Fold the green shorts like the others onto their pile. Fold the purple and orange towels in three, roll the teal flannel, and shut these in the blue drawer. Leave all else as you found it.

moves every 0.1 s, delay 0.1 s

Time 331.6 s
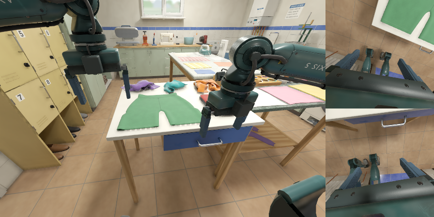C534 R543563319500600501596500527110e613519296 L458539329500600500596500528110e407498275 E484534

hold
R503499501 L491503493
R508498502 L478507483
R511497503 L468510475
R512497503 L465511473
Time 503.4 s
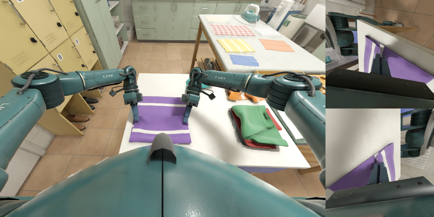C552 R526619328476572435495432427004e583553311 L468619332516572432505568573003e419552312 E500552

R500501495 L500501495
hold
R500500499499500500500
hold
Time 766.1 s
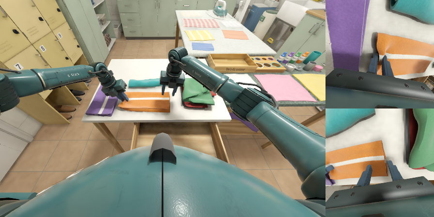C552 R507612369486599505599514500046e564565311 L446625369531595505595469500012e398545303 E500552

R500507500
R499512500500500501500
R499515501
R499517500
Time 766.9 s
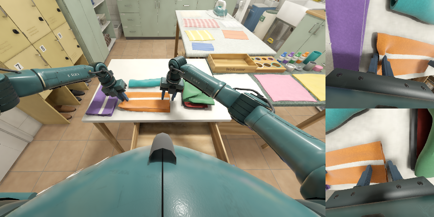C552 R507622369484599505599516501046e563569310 L446625369531595505595469500012e398545303 E500552

hold
hold
R500501500
R500503500
R499505500
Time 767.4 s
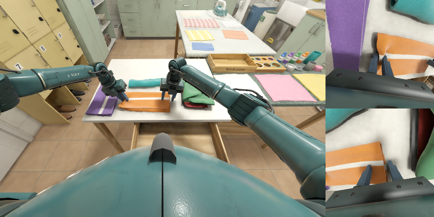C552 R507623369484599505599516501046e563569309 L446625369531595505595469500012e398545303 E500552

R499506501
R499506500
R500506500
R500506500
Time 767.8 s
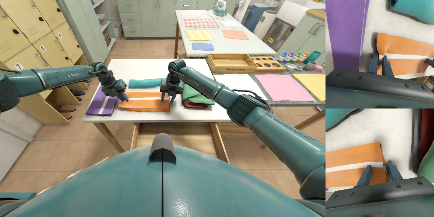C552 R506625369484599505599516501046e563570309 L446625369531595505595469500012e398545303 E500552

R500507500499500500500
R500500500500500500500 L500501500500500500500
hold
hold
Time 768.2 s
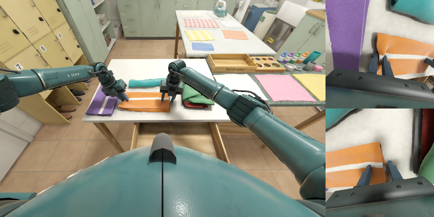C552 R506625369484599505599516501046e562570309 L446625369531595505595469500012e398545303 E500552

hold
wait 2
R500501500499500500500
R500502500
hold
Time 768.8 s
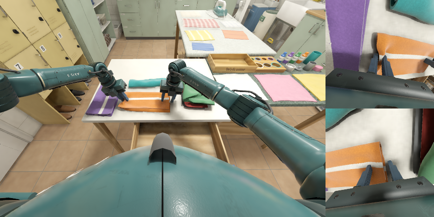C552 R507625369484599505599516501046e563570309 L446624369531595505595469500012e397545303 E500552

R500502500
hold
R500503500
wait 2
R499503500500500500489
R497503500500500502500
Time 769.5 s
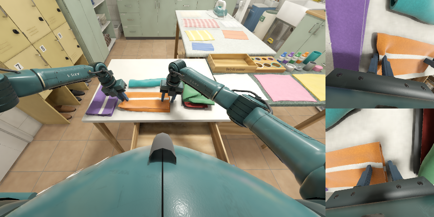C552 R507625369484599505599516501045e562570309 L446624369531595505595469500012e398545303 E500552

R496502501
R498502501500500501500
hold
hold
hold
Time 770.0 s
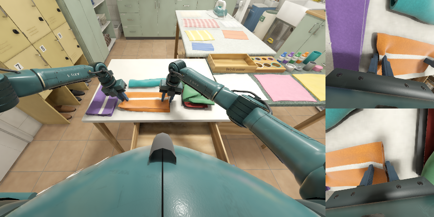C552 R505625369481598505598519501035e562570309 L446624369531595505595469500012e397545303 E500552

hold
R499502500500500501490
R496503500500500503500
R496503500500500503500
R498503500500501502497
hold
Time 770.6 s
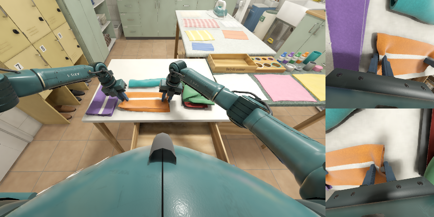C552 R504625369478597505598522501026e563571309 L446624369531595505595469500012e398545303 E500552

hold
hold
hold
R499503500500500501490
R497503500500500503500
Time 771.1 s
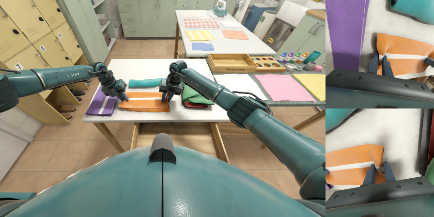C552 R504625369477597505597523500020e563571308 L446624369531595505595469500012e398545303 E500552

R498504500499500504500
R498504500
hold
R499503500500500500496
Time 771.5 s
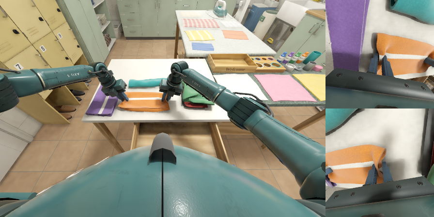C552 R503625369472596505596528500016e564572308 L446624369531595505595469500012e397545303 E500552

R499503500500500500509
R500501500 L500501500
hold
hold
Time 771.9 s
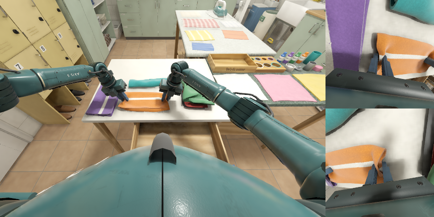C552 R503625369472596505596528500016e564572308 L446624369531595505595469500012e397545303 E500552

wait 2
R499501501500500500492
R499501501500500501492
R498502500500500503494
R499503500500500504495
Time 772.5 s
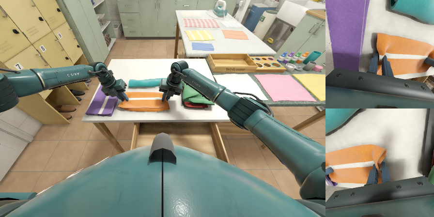C552 R503625369472596505596528500011e564572308 L446624369531595505595469500012e398545303 E500552

R499503500500500502495
R499503500500500500495
hold
R500502500 L500501501
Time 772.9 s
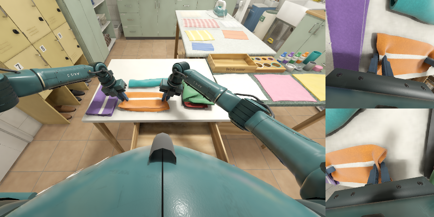C552 R502625369468595505595532500009e564573307 L446624369531595505595469500012e397545303 E500552

hold
hold
L500500500
R500499500500499500500 L500498500500500499500
R500495500500499501500 L500494500
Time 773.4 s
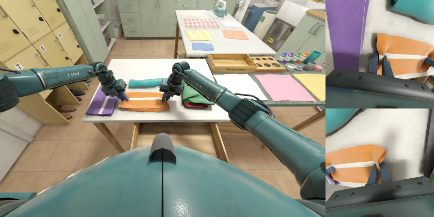C552 R502625369468595505595532500009e565573307 L446624369531595505595469500012e398545303 E500552

R500490500500499502500 L500489500500501498500
R500486499500498503500 L500484499500501497500
R501482498 L500481498500501496500
R501480498500499502500 L500480498
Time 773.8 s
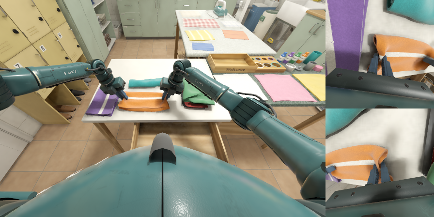C552 R502621369466594504594534502008e566572307 L446620368534594505594466499011e396544302 E500552

R501479497500499502500 L501480497500500498500
R501480496500500503500 L501480496500500498500
R501482495500500502500 L501481495500500498500
R501484494 L501483495500500498500
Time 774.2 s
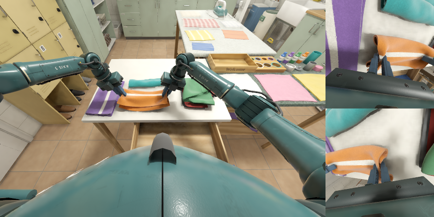C552 R503613368463593504593537502008e569570308 L446612367537593505593463499011e393541300 E500552

R501487495500499501500 L501488495
R501490497 L501491496500500499500
R501495498500500501500 L500495498
hold
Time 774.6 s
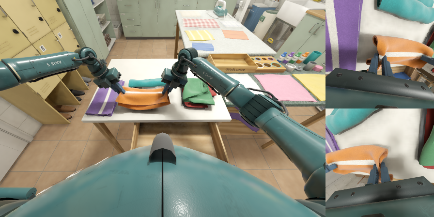C552 R503607366462592504592538503008e572569308 L447606365539592505592461499011e390538298 E500552

R500501500
hold
hold
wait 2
R501499495 L501499495
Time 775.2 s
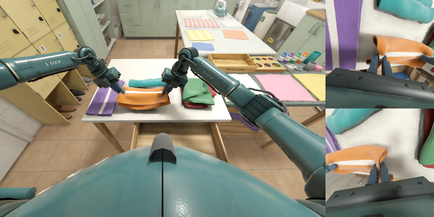C552 R503607365461592504592539503008e572569308 L447606365539592505592461499011e390538298 E500552

R502498488 L502499488
R504497481500500499500 L503498481500500501500
R506497476e513508492 L505497476500500502500
R508498473499500498500e515509490 L507497473500500502500
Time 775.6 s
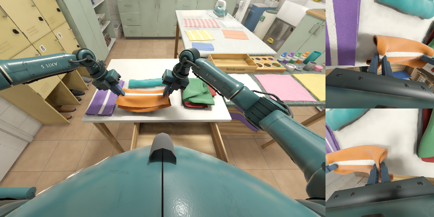C552 R504606360462592505593538503008e575570306 L448605359538592505593462499011e388538296 E500552

R509498471499500498500e517508489 L508498471500501502500
R510498470500500498500 L509499470499501502500
R512499471500500498500 L511499470499500502500e493493493
R514500472499500497500 L513499471500500503500e495493495
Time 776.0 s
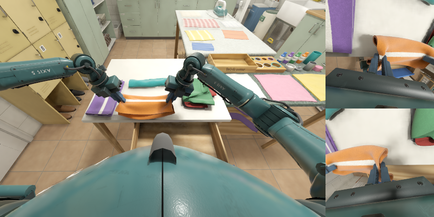C552 R508605348464593505593535502008e583574302 L451605347535593505594465498011e383536291 E500552

R515501472499500497500 L514500472500500503500e497495497
R516502473500500497500 L515502472500500503500e500496499
R518503473500500496500 L517502473499500503500
R521503474499500496500 L520503473499500503500
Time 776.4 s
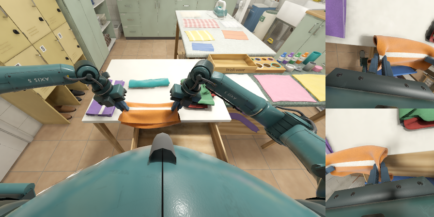C552 R514606336468595505595532502008e591576296 L458606336531595505595469498011e382534290 E500552

R522503475499500496500 L521503474500500503500
R523503477500500497500 L521504476500500503500
R523504478500500496500 L522504478500500504500
R524505480500500495500e519500484 L523505479500500504500
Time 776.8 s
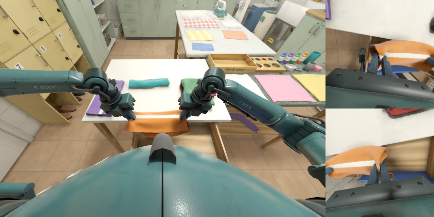C552 R523607325472596505596528502008e600575290 L467607325527596505596473499011e385533293 E500552

R526506481499500495500 L524505480500500505500e522498520
R528508481499500494500 L527507481500499505500e529497524
R531510482500500494500 L529509482500499506500e534500526
R529512484500500494500 L528512483499500506500
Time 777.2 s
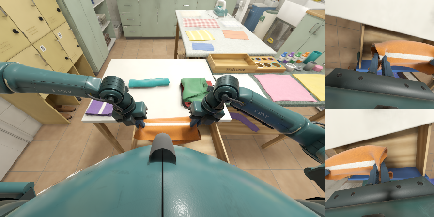C552 R534609317479598505598521501008e608574283 L478609317520598505598480499011e394532301 E500552

R526514487500500494500 L524514487500500506500
R518517492500500493500 L517517492500500506500
R511521497500501493500 L511520496500500505500
R506527499500501494500 L506526499500500505500
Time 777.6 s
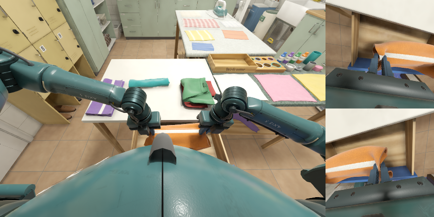C552 R543616313487599505599513501008e614572275 L487615312512599505599488499011e408535310 E500552

R505531500500500495500 L504532500500499505500
R504534500500500495500 L502534501500499505500
R502534501500500495500 L500534501500500504500
R501531503 L499531504500500503500
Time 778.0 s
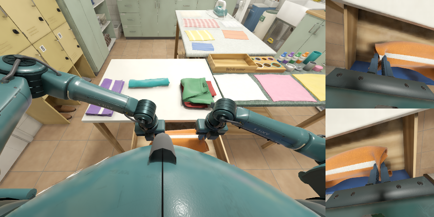C552 R544629313494600504600506501007e613575274 L488628312505600505600495500011e416542313 E500552

R501526505500500498500 L499528506500500502500
R501520505500500498500 L499521507500500502500
R500514505501500498500 L499515506
R500507503 L498508504
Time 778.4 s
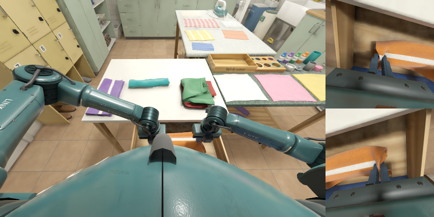C552 R545639314497600504600503501007e610579274 L489638314502600505600498500011e420549313 E500552

hold
hold
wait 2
R500502501 L499503500
R500505501 L499506500
